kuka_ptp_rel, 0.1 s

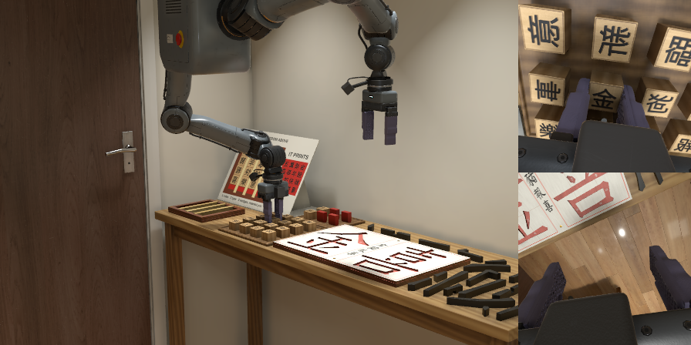R joints -32 107 16 130 -68 0 137, 325 -399 382, 0 0 -100, 0 -100 0, 94. L joints -8 21 -23 89 -46 -67 -8, 299 200 34, 0 0 -100, -98 -21 0, 33. Torso joints 718. Base. Camera -797 -2146 692, 40 90 -19, 91 -41 -2

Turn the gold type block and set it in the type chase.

L: PTP_REL {A1 -0.60, A2 -0.52, A3 1.48, A4 1.32, A5 -1.89, A6 -1.19, A7 0.68}
L: GRIP(23.0)
